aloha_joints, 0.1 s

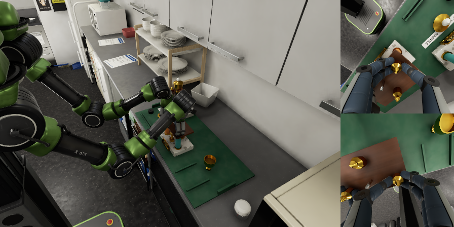R joints -10 28 91 36 -99 125, 618 -60 1159, -1 -1 -100, -22 -97 1, 14, tips 0 -16 145, 12 16 146, -12 14 146. L joints -22 27 92 -33 -95 -132, 620 64 1159, -1 0 -100, 81 59 -1, 13, tips 0 16 146, 12 -15 146, -12 -15 147. Torso joints 827. Base. Camera 240 -701 1856, 36 70 -62, 89 -47 -1
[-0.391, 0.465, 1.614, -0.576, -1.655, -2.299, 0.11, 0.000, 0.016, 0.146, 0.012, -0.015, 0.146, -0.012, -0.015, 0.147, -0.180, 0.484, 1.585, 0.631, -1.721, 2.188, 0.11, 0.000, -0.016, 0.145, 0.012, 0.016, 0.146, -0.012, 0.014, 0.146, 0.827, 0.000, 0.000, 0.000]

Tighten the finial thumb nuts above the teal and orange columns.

[-0.325, 0.395, 1.729, -0.208, -1.456, -2.854, 0.00, 0.000, 0.003, 0.140, 0.012, -0.006, 0.143, -0.012, -0.005, 0.143, -0.236, 0.405, 1.713, 0.304, -1.488, 2.724, 0.00, 0.000, -0.006, 0.141, 0.012, 0.008, 0.143, -0.012, 0.007, 0.143, 0.827, 0.000, 0.000, 0.000]
